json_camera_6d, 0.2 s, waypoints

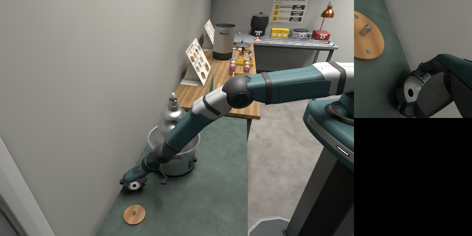R -181 289 961, -11 67 73, -98 6 -20, 38, tips 16 20 124, 24 73 125, 6 74 125. Base. Camera 785, -1 -84 -55
{"arm": {"position": [-0.181, 0.289, 0.961], "rotation": [0.183, 0.737, -0.650, -0.977, 0.065, -0.201], "gripper": 0.038, "thumb": [0.016, 0.020, 0.124], "index": [0.024, 0.073, 0.125], "middle": [0.006, 0.074, 0.125]}, "base": [0.000, 0.000, 0.000]}

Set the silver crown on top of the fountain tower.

{"arm": {"position": [-0.181, 0.289, 0.961], "rotation": [0.183, 0.737, -0.650, -0.977, 0.065, -0.201], "gripper": 0.024, "thumb": [0.016, 0.039, 0.120], "index": [0.023, 0.062, 0.123], "middle": [0.006, 0.063, 0.122]}, "base": [0.000, 0.000, 0.000]}
